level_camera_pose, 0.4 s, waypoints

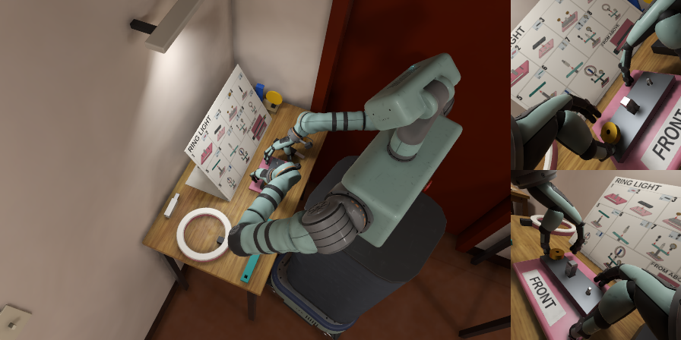R 100 1337 792, -6 91 -41, -100 -4 5, 76, tips 13 -4 105, 20 83 105, 5 84 105. L 39 1318 688, 0 100 0, 84 0 -55, 44, tips 13 -10 104, 20 -67 105, 6 -67 105. Base. Camera 1364, 1 87 49, 100 -1 0
R525834448494591459400496505076t500500500i500500500m500500500 L510829422500600500584500445044t500500500i500500500m500500500 B500500500

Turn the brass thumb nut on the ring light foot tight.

R525837448498591458400500505078t499500500m492505501 L506830429500600500584500446041t501496500
